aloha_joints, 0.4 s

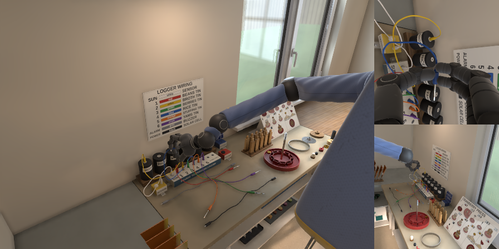R joints 73 17 -100 101 -25 -66 133, 850 188 251, 81 24 -54, 57 -11 81, 1, tips 0 -15 159, 15 7 161, -15 11 161. Torso joints 908. Base. Camera -91 650 937, 76 -45 -46, -52 -85 -3
[1.271, 0.296, -1.752, 1.771, -0.440, -1.151, 2.314, 0.01, 0.000, -0.015, 0.159, 0.015, 0.007, 0.161, -0.015, 0.011, 0.161, 0.908, 0.000, 0.000, 0.000]

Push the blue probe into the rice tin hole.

[1.313, 0.261, -1.970, 1.662, 0.264, -1.124, 2.495, 0.00, 0.000, 0.004, 0.147, 0.015, -0.009, 0.152, -0.015, -0.004, 0.151, 0.908, 0.000, 0.000, 0.000]
